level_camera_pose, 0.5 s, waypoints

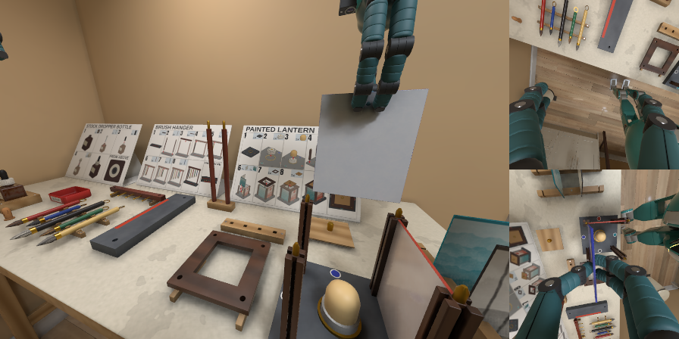R 141 -24 226, -4 99 -11, -37 -11 -92, 0, tips 0 -8 144, 12 6 146, -12 6 146. L -394 -85 246, 0 100 -1, 100 0 -7, 126, tips 0 75 145, 12 -74 147, -12 -74 147. Base. Camera 292, 0 29 96, 100 0 0
R535494307496599489463489408000t500500500i500500500m500500500 L401479311500600499600500493126t500500500i500500500m500500500 B500500500

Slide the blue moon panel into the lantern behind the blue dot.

R536501307496599489463488408000t500527484i500478488m500480489 L402479312
